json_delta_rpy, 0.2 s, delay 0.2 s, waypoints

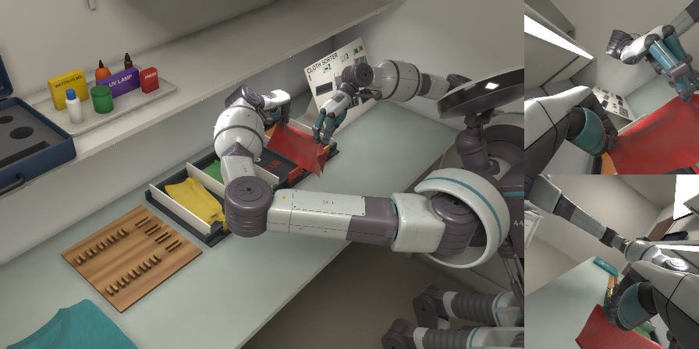R 610 17 208, -2 42 -91, -4 91 42, 0, tips 19 49 152, 32 55 152, 5 63 156. L 785 19 207, 5 -42 -91, -4 91 -42, 0, tips 18 -46 154, 26 -64 155, 7 -60 154. Base. Camera -147 1130 1131, 53 -57 -63, -72 -69 2

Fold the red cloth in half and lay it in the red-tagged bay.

{"right": {"position": {"x": 41.9, "y": -29.1, "z": 0.0}, "rotation": {"roll": -2.1, "pitch": -0.2, "yaw": -0.2}, "thumb": {"thumb_x": 5.4, "thumb_y": 24.1, "thumb_z": -9.4}, "index": {"index_x": -3.9, "index_y": -11.4, "index_z": -6.1}, "middle": {"middle_x": 1.7, "middle_y": -11.2, "middle_z": -5.7}}, "left": {"position": {"x": 41.9, "y": -29.1, "z": 0.0}, "rotation": {"roll": 2.1, "pitch": 0.8, "yaw": -0.5}, "thumb": {"thumb_x": 5.6, "thumb_y": -29.3, "thumb_z": -11.5}, "index": {"index_x": 3.0, "index_y": 21.3, "index_z": -8.8}, "middle": {"middle_x": 0.0, "middle_y": 8.2, "middle_z": -5.0}}, "base": {"forward": 0.2, "left": 0.6, "turn_left": 0.0}}
